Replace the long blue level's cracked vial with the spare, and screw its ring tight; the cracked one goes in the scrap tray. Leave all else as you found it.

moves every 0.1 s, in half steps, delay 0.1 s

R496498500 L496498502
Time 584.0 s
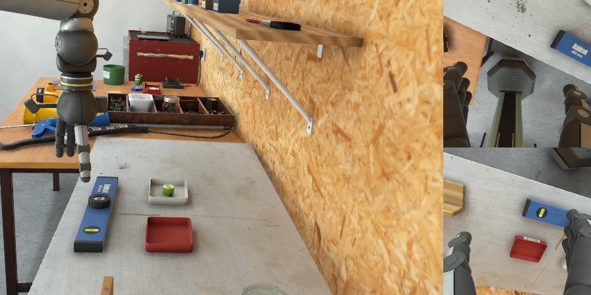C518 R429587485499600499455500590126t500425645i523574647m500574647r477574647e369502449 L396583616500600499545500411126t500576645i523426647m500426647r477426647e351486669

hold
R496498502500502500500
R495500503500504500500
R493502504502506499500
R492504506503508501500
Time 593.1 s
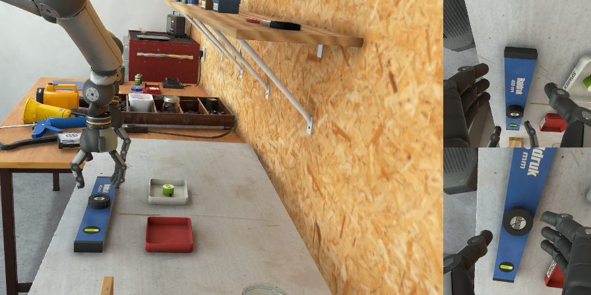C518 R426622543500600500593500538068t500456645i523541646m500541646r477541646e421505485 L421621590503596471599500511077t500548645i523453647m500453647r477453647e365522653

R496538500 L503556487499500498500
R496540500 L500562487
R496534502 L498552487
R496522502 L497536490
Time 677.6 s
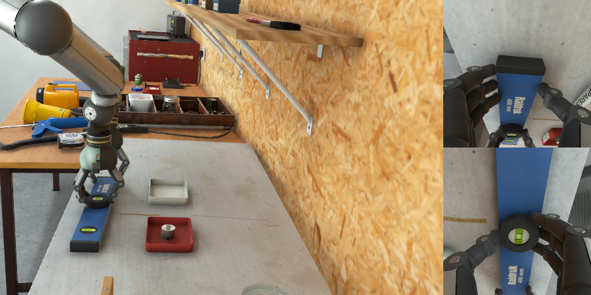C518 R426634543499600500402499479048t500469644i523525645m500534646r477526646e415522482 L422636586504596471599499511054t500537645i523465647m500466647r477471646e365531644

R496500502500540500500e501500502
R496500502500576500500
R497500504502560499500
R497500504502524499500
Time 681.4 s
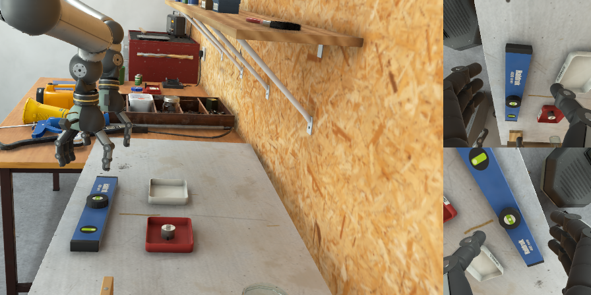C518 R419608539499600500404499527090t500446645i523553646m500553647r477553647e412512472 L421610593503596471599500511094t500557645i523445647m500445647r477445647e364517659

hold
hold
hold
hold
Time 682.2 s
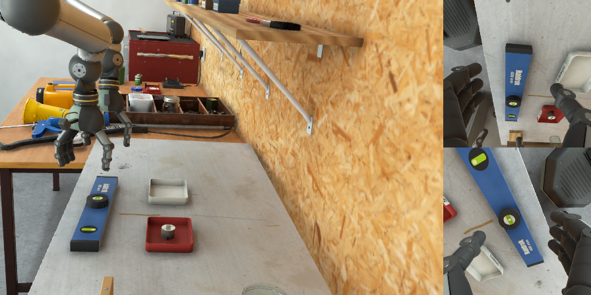C518 R419608539499600500404499527090t500446645i523553646m500553647r477553647e412512472 L421610593504596471599500511094t500557645i523445647m500445647r477445647e364517659

done
